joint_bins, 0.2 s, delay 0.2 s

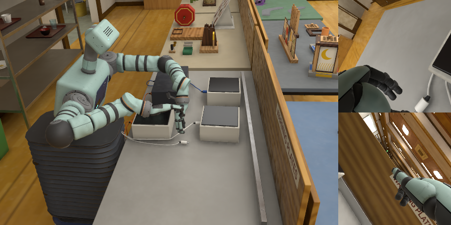R joints 68 104 -39 140 53 -63 91, 544 -267 222, 57 -3 -82, 81 19 56, 0, tips 54 81 67, 19 67 88, 4 70 93. L joints 102 30 -69 82 112 -70 -10, 549 -104 82, 18 5 -98, 13 99 7, 28, tips 13 -19 105, 20 -59 106, 5 -60 105. Torso joints 113. Base. Camera 701 -1369 934, -14 85 -51, 99 13 -6

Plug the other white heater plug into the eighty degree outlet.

128 128 128 128 128 128 128 0 128 128 128 128 128 128 128 128 128 122 125 126 126 120 133 127 88 128 128 128 128 128 128 128 128 128 128 128 128 128
